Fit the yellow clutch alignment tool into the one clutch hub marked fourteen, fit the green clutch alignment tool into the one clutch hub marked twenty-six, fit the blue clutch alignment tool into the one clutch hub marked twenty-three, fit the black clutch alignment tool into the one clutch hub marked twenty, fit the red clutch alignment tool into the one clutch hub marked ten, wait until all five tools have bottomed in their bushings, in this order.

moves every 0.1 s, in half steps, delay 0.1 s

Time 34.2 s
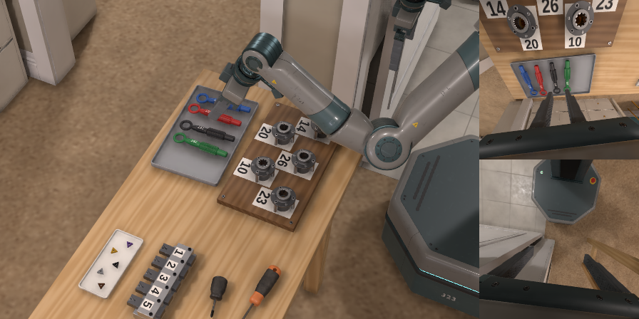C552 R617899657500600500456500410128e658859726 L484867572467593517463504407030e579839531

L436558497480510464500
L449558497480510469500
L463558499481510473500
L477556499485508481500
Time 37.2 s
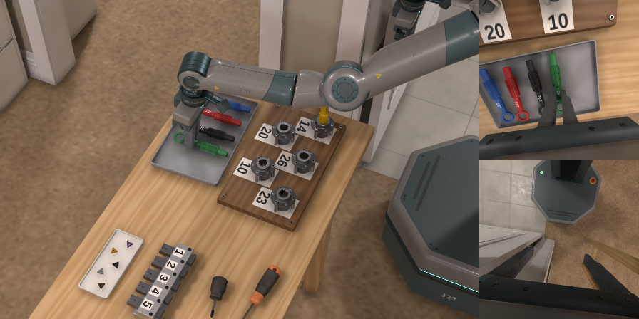C552 R617899657500600500456500410128e658859726 L472890571489599505457499410012e563826552

L523422492513500527500
L534418492517500534500
L543412488519500539500
L555410485521498542500
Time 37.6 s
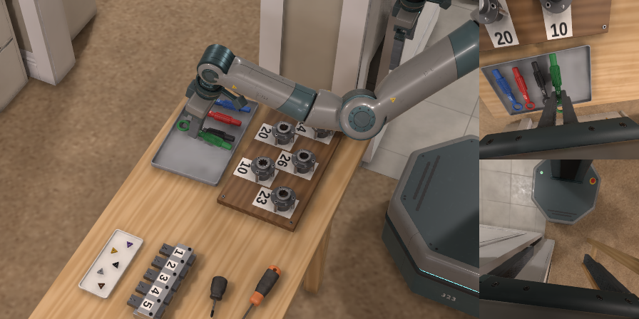C552 R617899657500600500456500410128e658859726 L477877569469594513458499409012e574836536

L565410484520498544500
L573416480520498544500
L580422478522500544500
L584428478522500544500
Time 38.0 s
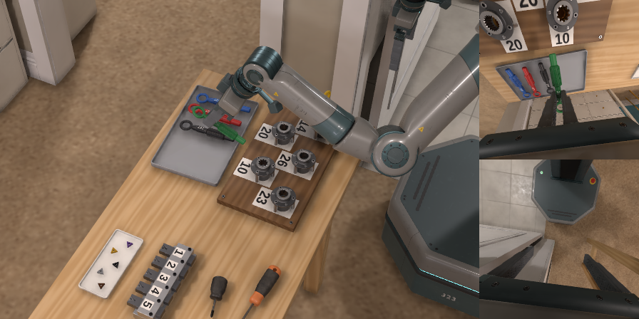C552 R617899657500600500456500410128e658859726 L489864565446581523459499409012e592844519

L587434476521500546500e636556433
L591440476519500546500e644562452
L594444474519500546500
L594448472519498546500
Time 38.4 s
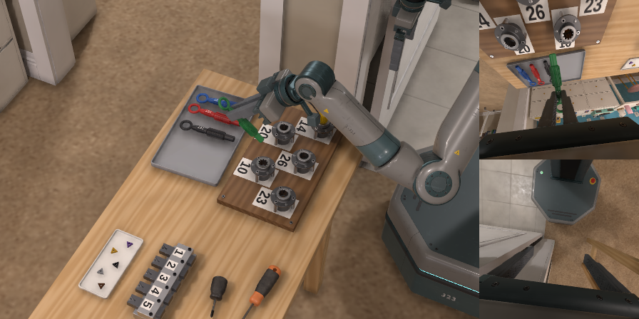C552 R617899657500600500456500410128e658859726 L504854562428562532459499409012e615854508

L597452471521498546500
L597456469521498546500
L600460468521498546500
L602466468521498546500
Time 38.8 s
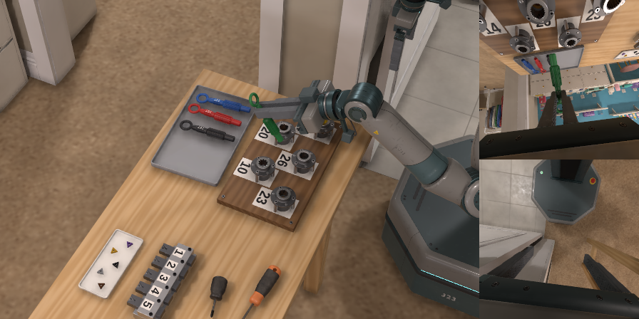C552 R617899657500600500456500410128e658859726 L520847557415537537460500408012e643863508

L602472468521498548500
L595482469521498548500
L586492472521498548500
L567504479518498543500e626458478
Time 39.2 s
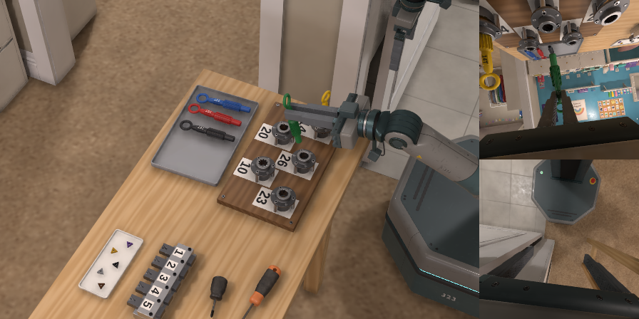C552 R617899657500600500456500410128e658859726 L533844553409513540460500408012e672864510

L543516482515496534500e580444451
L526524485513496527500
L516534488509496519500
L513542491e471404395
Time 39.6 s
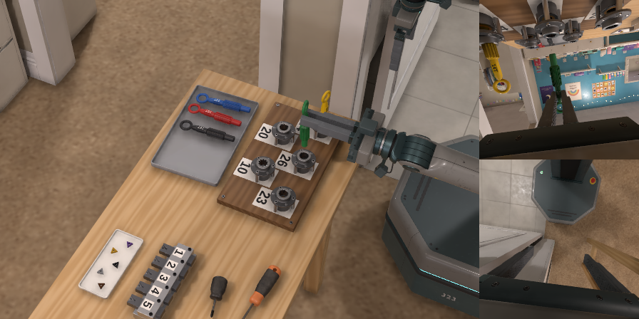C552 R617899657500600500456500410128e658859726 L539848551408493538461500408012e681852498

L510540495e470436432
L507524498e479468466
Le491488489
L502500501
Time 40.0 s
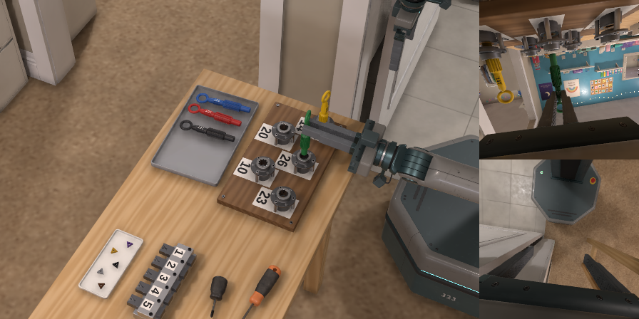C552 R617899657500600500456500410128e658859726 L540853550408492538462500408012e678844489

L502498501
hold
hold
L502502501
L502506501501500502500
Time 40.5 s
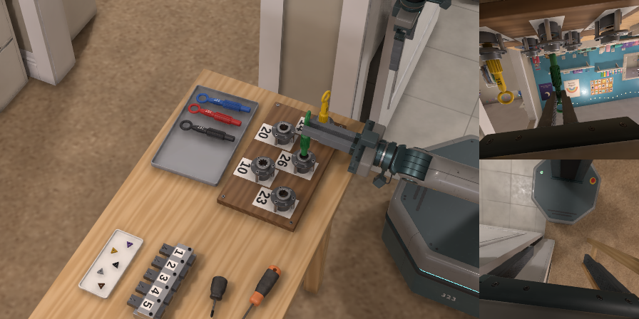C552 R617899657500600500456500410128e658859726 L540853550408492538462500408012e678844489

L502510499
L502512499
L502512499500498500500
L502512501
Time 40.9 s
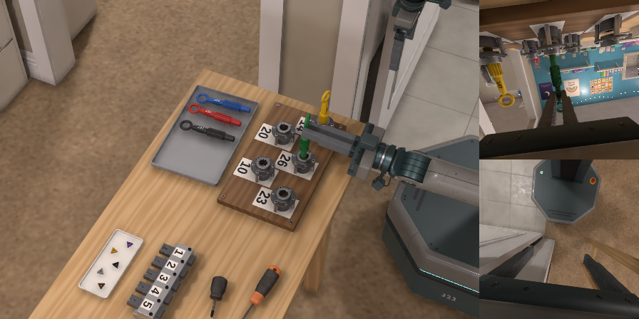C552 R617899657500600500456500410128e658859726 L540856550408491538462500407012e676842487

L504512501
L504512501
L502512501
L502512501
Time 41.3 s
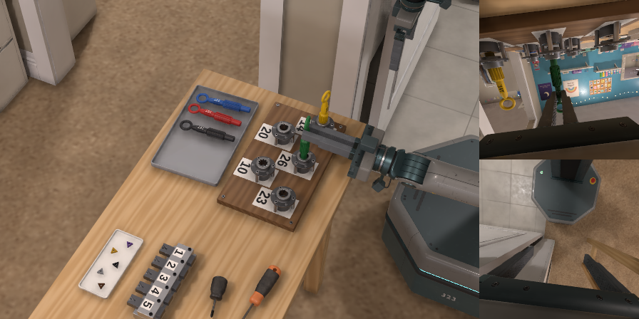C552 R617899657500600500456500410128e658859726 L540858550408491537463500407012e676843488

L502512501
L502512501
L502512501
L502512501
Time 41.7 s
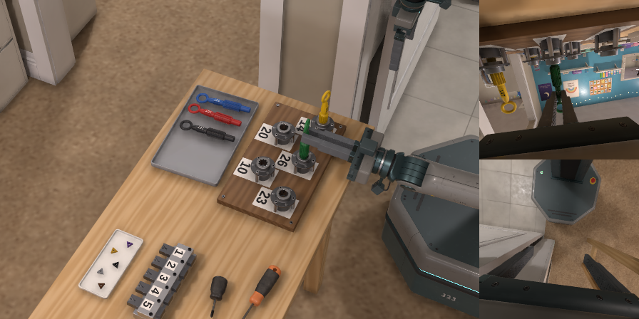C552 R617899657500600500456500410128e658859726 L540861550408491537463500407012e675843487

L502512501
L503512503
L501516502
L499520502
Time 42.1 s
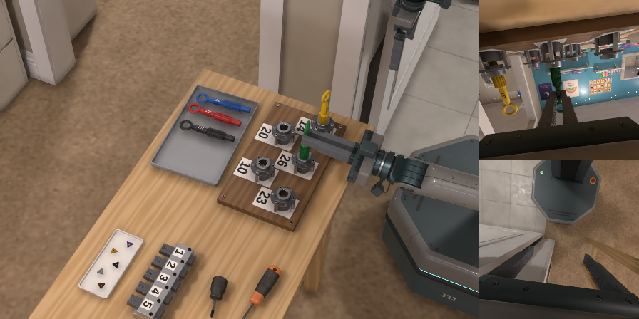C552 R617899657500600500456500410128e658859726 L540863550408491537463500407012e674843487

L500516500
L502512501
L502512501
L502512501
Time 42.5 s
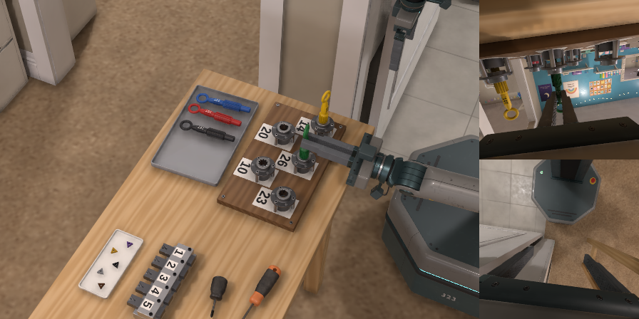C552 R617899657500600500456500410128e658859726 L540866550408491537463500407012e673843487

hold
L502500501
L502498501
hold
hold
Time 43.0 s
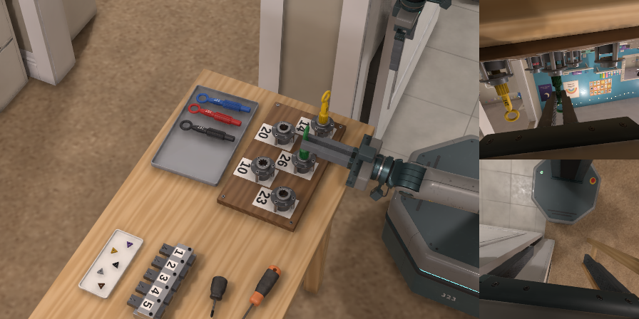C552 R617899657500600500456500410128e658859726 L540866550408491537463500407012e673843487

L502498501500500500540
hold
hold
hold
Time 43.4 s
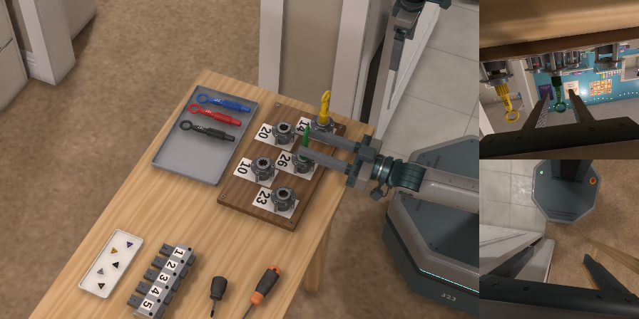C552 R617899657500600500456500410128e658859726 L540866550408491537463500407052e672843487

L502492501
L502476501497504495500
L501460502495506488500
L498446506493510481500
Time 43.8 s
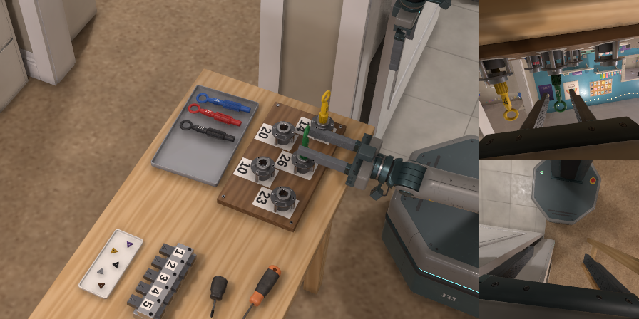C552 R617899657500600500456500410128e658859726 L539863550408493539461500408052e673841486

L500440508491512476500
L498436512487514473500e535566565
L495434517485516468500e502572563
L485438523481516465500e448544528
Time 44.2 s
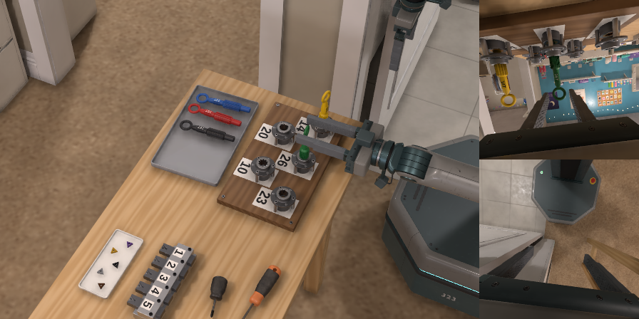C552 R618899657500600500456500410128e658859726 L539853552412509546454501411052e679850495

L470450530479516460500e399516494
L457466543477514459500e361490470
L445480558475514459500e329472464
L437494569475512459500e308454464
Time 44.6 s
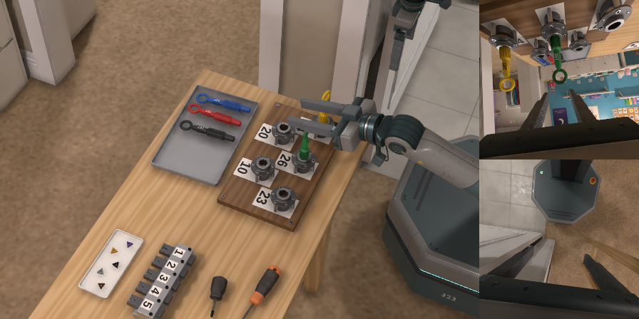C552 R617899656500600500456500410128e657859726 L532847558421534550447501415052e659851492

L431506575473510458500e297440473
L432516573472506460478
L437520569474504463500e313412491
L443522562477502466500e328388489
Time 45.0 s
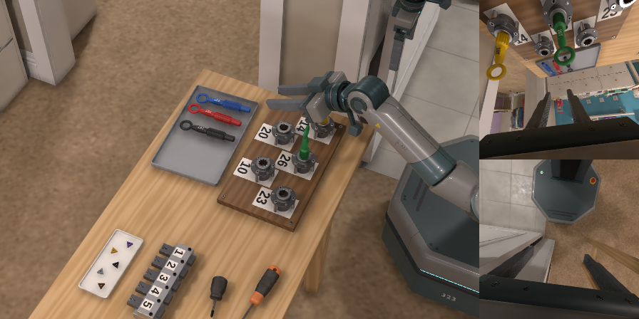C552 R617899657500600500456500410128e658859726 L519850572435561546443502418030e627840490

L450522554478500470500e345380494
L455522545479498473500e368410516
L458524542481498473500
L459524544483498474500
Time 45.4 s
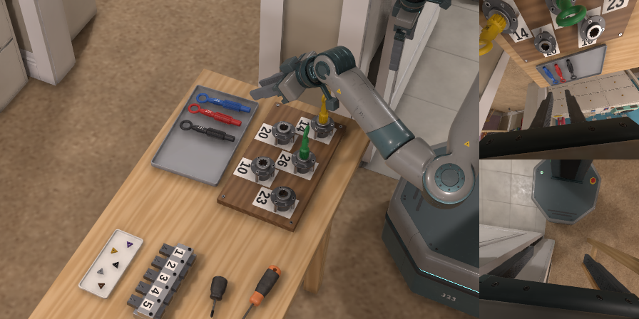C552 R617899657500600500456500410128e658859726 L512853579444574538444501417030e603825491

L455528551483496472500
L453530557482494469500
L448536561479492466500
L445540565478488464500
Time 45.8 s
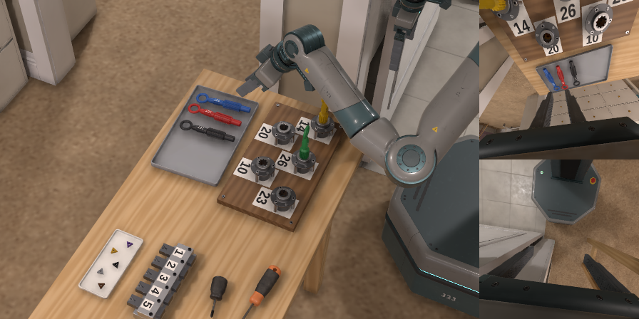C552 R617899657500600500456500410128e658859726 L502860588459587526448502415030e586829509

L442544566476486461500
L442548566476484461500
L445554563476482461500
L451562558478480462500
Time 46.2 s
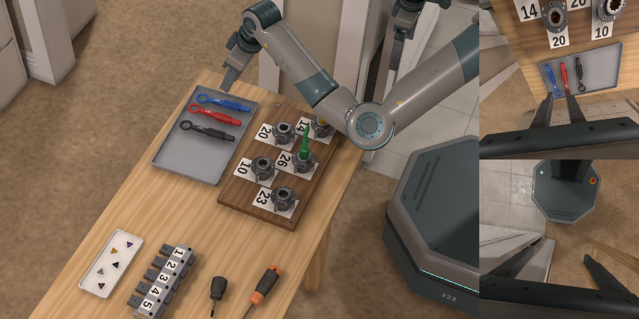C552 R617899657500600500456500410128e658859726 L492869599479597511456501410030e570828535

L460564548480480463500
L470566537483482466500
L480560525487486473500
L491554514
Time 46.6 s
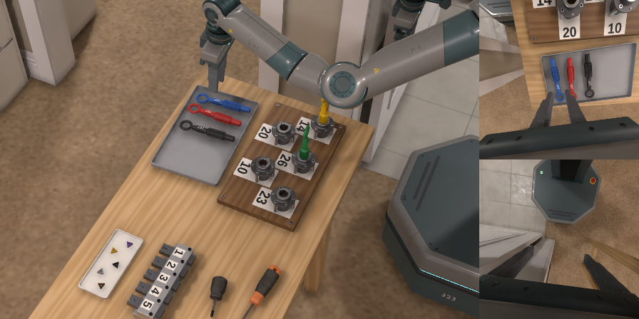C552 R617899657500600500456500410128e658859725 L487879605499600501465501406030e561823559

L498540506
hold
L502508501499498502500
hold
